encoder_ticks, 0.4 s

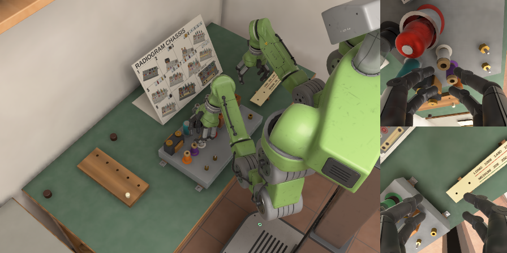R joints 21 -20 72 59 125 142 -127, 450 -340 151, 0 1 -100, -64 -77 -1, 67, tips 19 -42 146, 18 41 146, -18 42 147, -18 -41 147. L joints -37 -10 54 63 102 143 129, 455 27 131, 15 32 -93, -91 42 0, 31, tips 18 24 147, 18 -24 147, -18 -17 145, -18 17 145. Torso joints 822. Base. Camera -23 714 1341, 35 -47 -81, -79 -61 1
2289,1815,2862,2718,3469,3664,606,67,19,-42,146,18,41,146,-18,42,147,-18,-41,147,1630,1936,2668,2764,3211,3672,3510,31,18,24,147,18,-24,147,-18,-17,145,-18,17,145,822,0,0,2048

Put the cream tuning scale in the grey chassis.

2365,1853,2770,2749,3498,3620,769,68,19,-42,146,18,42,146,-18,42,147,-18,-42,147,1753,1868,2772,2801,3213,3758,3392,33,18,25,147,18,-25,147,-18,-23,146,-18,24,146,822,0,0,2048
